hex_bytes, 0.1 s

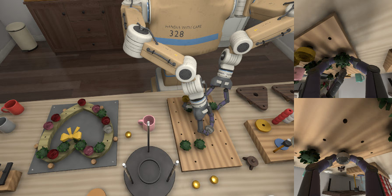R 266 609 302, 43 83 -35, 64 0 77, 30, tips 0 -23 145, 0 23 146. L 318 608 426, -19 83 -53, 94 0 -34, 30, tips 0 22 145, 0 -24 146. Base. Camera 655, -1 79 62, 100 1 0

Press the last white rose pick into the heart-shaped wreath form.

7A68007728037F180FE228008008008008008007977F176B80C80082CE0C800800800800800800800800800
